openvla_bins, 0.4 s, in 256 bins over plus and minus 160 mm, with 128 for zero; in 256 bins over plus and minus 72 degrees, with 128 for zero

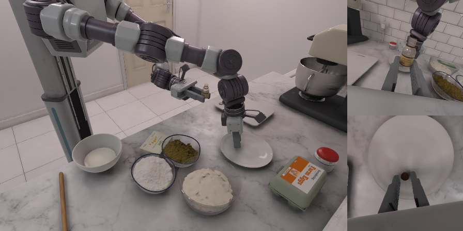R 231 103 765, 22 83 51, -27 56 -78, 26. L 126 -64 793, 74 40 -54, -67 43 -61, 25. Camera 542, 1 -81 -58

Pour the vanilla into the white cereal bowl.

117 98 112 132 124 120 108 128 128 128 128 128 128 50
